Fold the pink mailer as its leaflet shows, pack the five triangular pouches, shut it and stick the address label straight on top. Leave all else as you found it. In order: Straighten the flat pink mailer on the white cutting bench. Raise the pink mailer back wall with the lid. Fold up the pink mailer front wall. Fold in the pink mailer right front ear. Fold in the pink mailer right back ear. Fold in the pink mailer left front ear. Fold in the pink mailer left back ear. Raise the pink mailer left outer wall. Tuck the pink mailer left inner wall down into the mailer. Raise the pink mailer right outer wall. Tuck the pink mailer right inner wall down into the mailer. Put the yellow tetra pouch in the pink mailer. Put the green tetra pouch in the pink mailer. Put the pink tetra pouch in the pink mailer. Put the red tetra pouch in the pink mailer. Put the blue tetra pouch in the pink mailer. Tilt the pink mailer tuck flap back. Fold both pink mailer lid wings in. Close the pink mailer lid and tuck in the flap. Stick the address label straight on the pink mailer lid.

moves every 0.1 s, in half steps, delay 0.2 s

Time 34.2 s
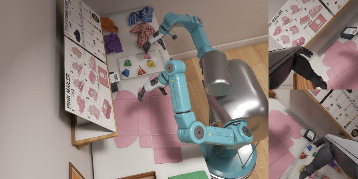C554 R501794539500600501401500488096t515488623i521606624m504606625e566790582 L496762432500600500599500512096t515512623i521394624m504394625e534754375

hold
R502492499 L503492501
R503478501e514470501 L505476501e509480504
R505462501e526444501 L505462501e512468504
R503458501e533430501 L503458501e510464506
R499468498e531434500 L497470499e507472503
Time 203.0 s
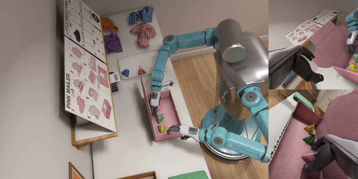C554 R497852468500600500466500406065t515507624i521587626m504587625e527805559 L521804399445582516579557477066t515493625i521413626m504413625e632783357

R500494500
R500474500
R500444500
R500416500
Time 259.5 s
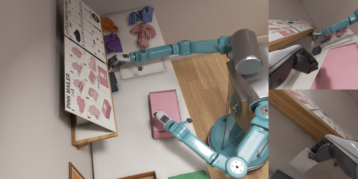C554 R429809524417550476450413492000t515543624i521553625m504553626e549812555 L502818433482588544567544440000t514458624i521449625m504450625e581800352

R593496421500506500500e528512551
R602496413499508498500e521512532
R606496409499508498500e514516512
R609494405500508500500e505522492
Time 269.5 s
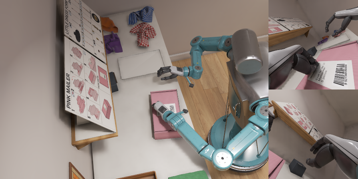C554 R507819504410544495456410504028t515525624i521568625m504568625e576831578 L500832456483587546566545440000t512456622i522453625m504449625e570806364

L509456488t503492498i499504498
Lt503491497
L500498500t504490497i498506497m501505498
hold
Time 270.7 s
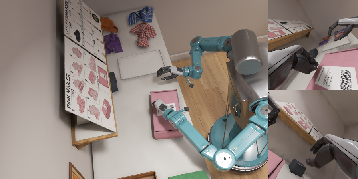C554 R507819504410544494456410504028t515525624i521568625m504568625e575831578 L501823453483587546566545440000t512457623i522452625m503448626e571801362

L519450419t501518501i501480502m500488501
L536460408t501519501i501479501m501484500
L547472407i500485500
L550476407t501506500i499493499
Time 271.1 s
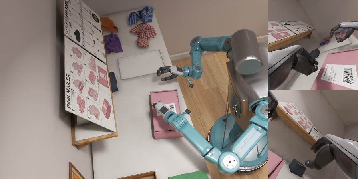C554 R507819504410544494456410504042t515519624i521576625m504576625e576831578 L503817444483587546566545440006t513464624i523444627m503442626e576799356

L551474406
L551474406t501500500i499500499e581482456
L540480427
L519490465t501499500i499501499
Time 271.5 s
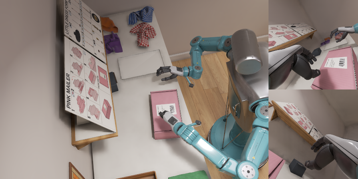C554 R507819504410544494456410504045t515517624i521577625m504577625e576831578 L513811424482587546566545440031t514477624i522430626m504431625e592797344

hold
L498502501
hold
hold
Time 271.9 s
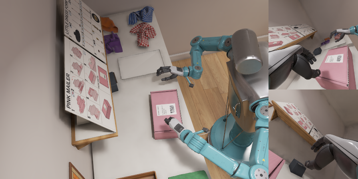C554 R507819504410544494456410504045t515517624i521577625m504577625e576831578 L518808414483587546566545440030t515476624i521431625m504431625e600795340

hold
hold
hold
hold
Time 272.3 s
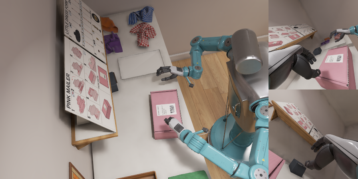C554 R507819504410544494456410504045t515517624i521577625m504577625e576831578 L518808414483587546566545440030t515476624i521431625m504431625e600795340

hold
hold
hold
hold
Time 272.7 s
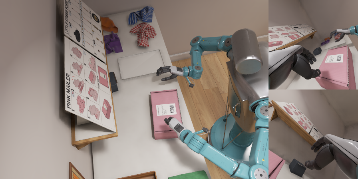C554 R507819504410544494456410504045t515517624i521577625m504577625e576831578 L518808414483587546566545440030t515476624i521431625m504431625e600795340

done
